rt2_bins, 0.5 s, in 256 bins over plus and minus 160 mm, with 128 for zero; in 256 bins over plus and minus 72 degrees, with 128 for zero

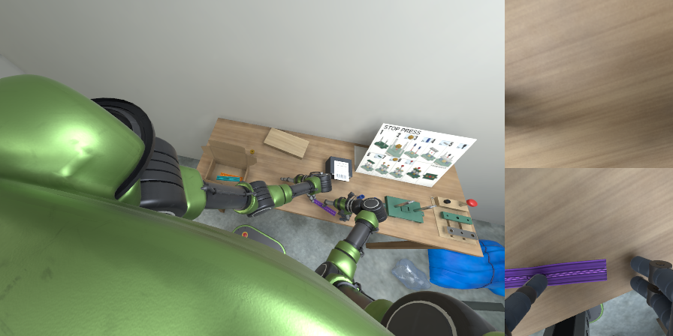R 450 -259 22, 0 -1 -100, -13 -99 1, 86, tips 0 -52 146, 12 51 147, -12 51 147. L 480 -47 -3, 0 -1 -100, 15 99 -1, 126, tips 0 103 127, 12 -103 128, -12 -102 129. Base. Camera 86 29 920, 38 21 -90, 48 -88 0

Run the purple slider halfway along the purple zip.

0 128 129 131 128 128 128 86 128 128 128 128 128 128 128 128 128 128 128 129 128 128 128 0 128 128 128 128 128 128 128 128 128 128 128 128
